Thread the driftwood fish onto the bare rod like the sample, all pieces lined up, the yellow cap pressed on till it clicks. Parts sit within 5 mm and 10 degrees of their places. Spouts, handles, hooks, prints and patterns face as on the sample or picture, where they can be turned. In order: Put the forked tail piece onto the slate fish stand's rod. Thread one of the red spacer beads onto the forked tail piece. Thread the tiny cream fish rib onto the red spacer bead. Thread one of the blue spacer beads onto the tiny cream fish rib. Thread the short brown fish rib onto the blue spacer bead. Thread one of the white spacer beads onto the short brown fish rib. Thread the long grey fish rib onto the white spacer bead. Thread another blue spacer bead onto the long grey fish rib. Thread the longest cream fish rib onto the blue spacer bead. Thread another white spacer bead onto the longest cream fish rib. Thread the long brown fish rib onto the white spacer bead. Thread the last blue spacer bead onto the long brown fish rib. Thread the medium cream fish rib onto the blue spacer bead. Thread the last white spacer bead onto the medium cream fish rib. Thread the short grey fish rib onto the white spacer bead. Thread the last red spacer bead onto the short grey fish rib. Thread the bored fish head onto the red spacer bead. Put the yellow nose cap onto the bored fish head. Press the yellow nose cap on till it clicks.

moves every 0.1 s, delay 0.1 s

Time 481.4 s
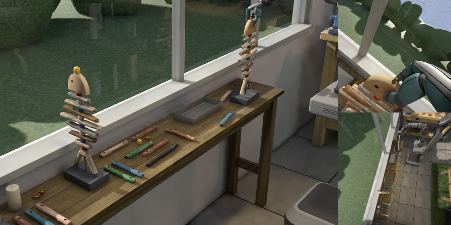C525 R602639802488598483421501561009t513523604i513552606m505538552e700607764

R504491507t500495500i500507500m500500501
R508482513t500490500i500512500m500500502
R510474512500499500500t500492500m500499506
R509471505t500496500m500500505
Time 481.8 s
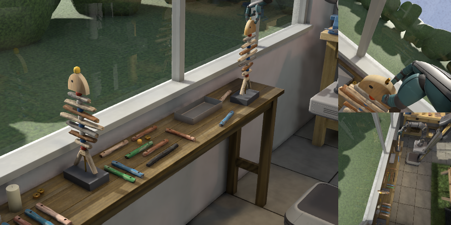C525 R604634805488598483420501561022t513515604i513562606m505537555e700607765

R501472487500497500500m500500505
R492477470500495500500m500500505
R482492456499493500500
R477508451499492500500
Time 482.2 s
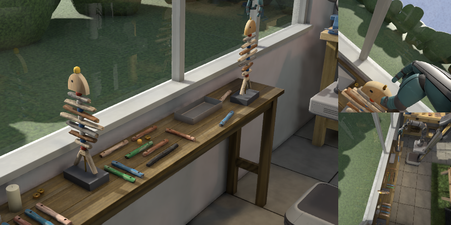C525 R602626797489598483417501556024t513514604i513565606m505537562e699607764

R475525453499491501500
R475536457499490501500
R476544462499490501500
R477548466499491501500
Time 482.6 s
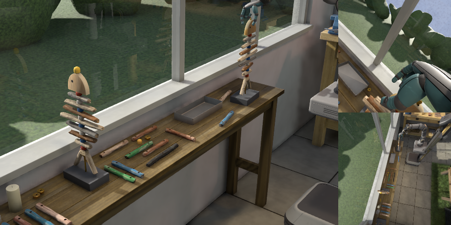C525 R594635782490598481412501548024t513514604i513565606m505537562e697607762

R479548471499491501500e490504505
R482544475499492501500
R486536481499494500500
R489526486499495500500
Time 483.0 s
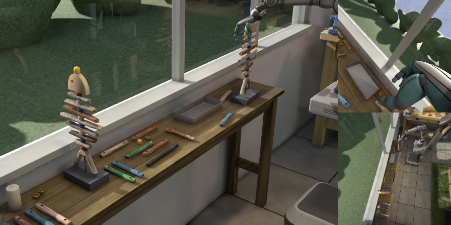C525 R586652772492597479408500538024t513514604i513565606m505537562e694608763

R494515492
hold
R500501500
hold
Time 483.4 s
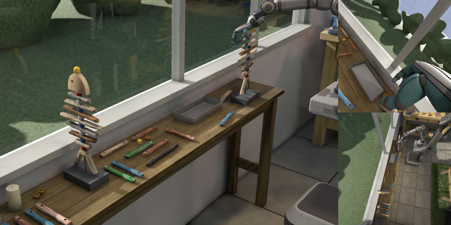C525 R584658768493597478406501535024t513514604i513565606m505537562e691610764

hold
B501502500
B504508500
B508518500
B512527500
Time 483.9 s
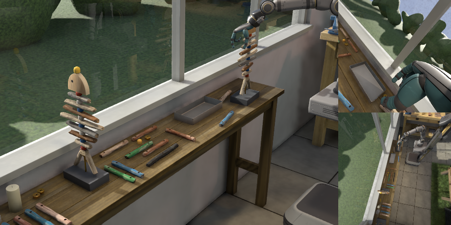C525 R581657767492597478406501535024t513514604i513565606m505537562e688610763

B516536500
B519544501
B522550501
B524555500
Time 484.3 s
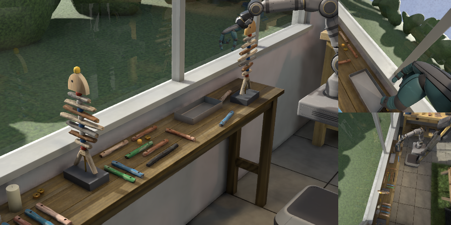C525 R566658760493597478406501535024t513514604i513565606m505537562e676610757

B526560500
B528563501
B528564501
B528563500
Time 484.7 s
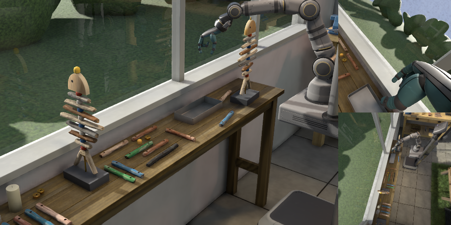C525 R537658746493597478406501535024t513514604i513565606m505537562e644610742

B527561500
B526558501
B524554501
B521548500
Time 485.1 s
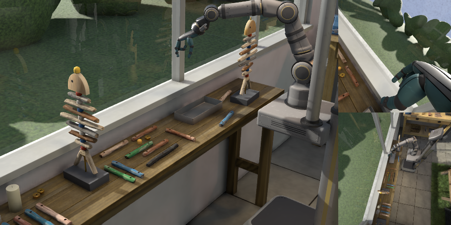C525 R515658735493597478406501535024t513514604i513565606m505537562e625610733

B518540500
B515532500
B511524500
B506515500
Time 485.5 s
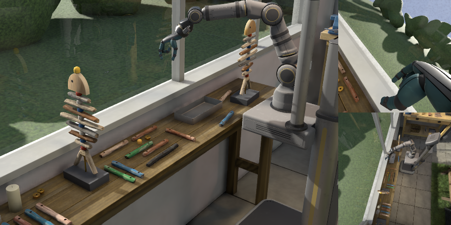C525 R498658727493597478406501535024t513514604i513565606m505537562e605609723

hold
hold
hold
hold
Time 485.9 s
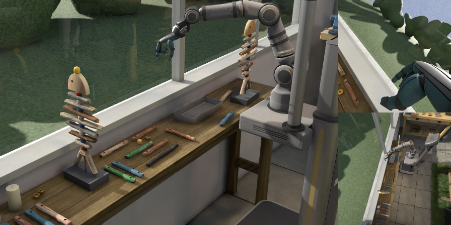C525 R497657726493597478406501535024t513514604i513565606m505537562e604609722

R499502499
R497509496500498500500
R493519491500496500500
R488533483499494500500
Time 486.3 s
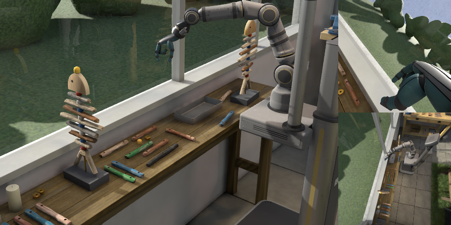C525 R496659725493597478406501533024t513514604i513565606m505537562e604610723

R484543477499493501500
R481549473499491501500
R481551471499490501500
R481552470499490501500
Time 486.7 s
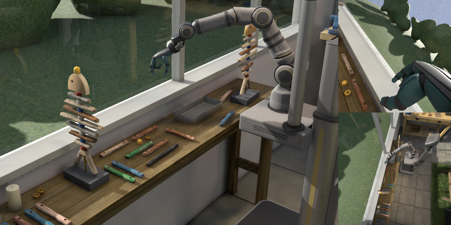C525 R490677716495597476403501523024t513514604i513565606m505537562e595615725

R481552469499490501500
R482552469499491500500
R482551469499491500500
R484551468499491501500
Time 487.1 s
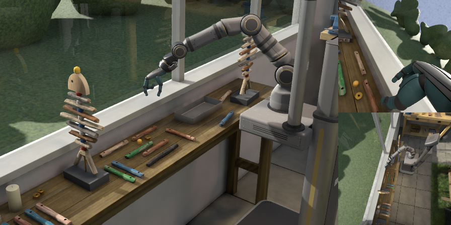C525 R484694706498597475401501512024t513514604i513565606m505537562e586621725

R484550467499491501500
R484551467499494501500
R484550468500496501500
R484549473
